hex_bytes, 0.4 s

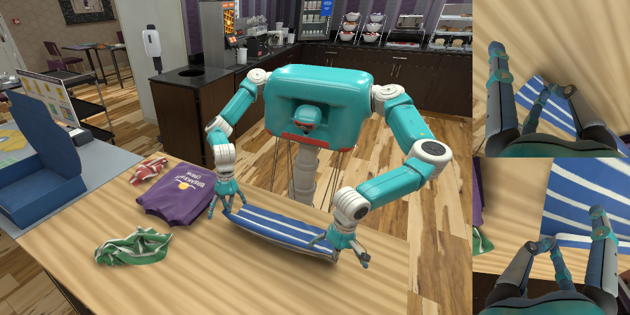R -45 652 653, 2 98 -18, 58 -16 -80, 0, tips 0 -7 125, 75 0 122, 0 5 127, -75 0 122. L 285 674 472, 0 100 0, -44 0 -90, 0, tips 0 2 123, 85 0 118, 0 -11 123, -76 0 122. Base. Camera 1590, -1 55 84, 100 2 0

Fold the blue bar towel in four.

8647C47FD7E8814820FFF8008008008008008008008008008008008007F978281683F7E7800FFF800800800800800800800800800800800800800800800
